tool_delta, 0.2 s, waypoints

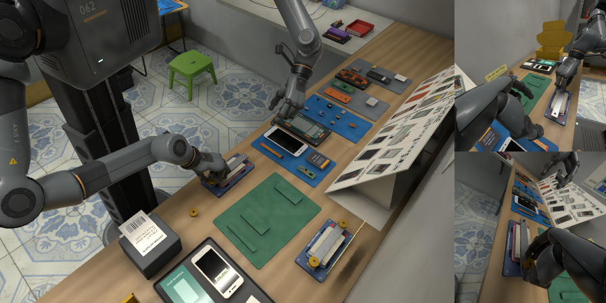R -34 762 570, 3 100 1, 94 -3 33, 25, tips 15 26 122, 25 65 123, 6 70 124, -14 43 56. L 161 633 720, -47 88 -4, -9 0 100, 38, tips 17 -9 124, 27 -83 125, 6 -44 75, -13 -40 67. Base. Camera 819, 1 75 66, 100 -2 0

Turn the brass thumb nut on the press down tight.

R498500498500503451497t500502499i500500500m500501500r500500500 L500500500t500500500i500500500m500500500r500500500 B500500500
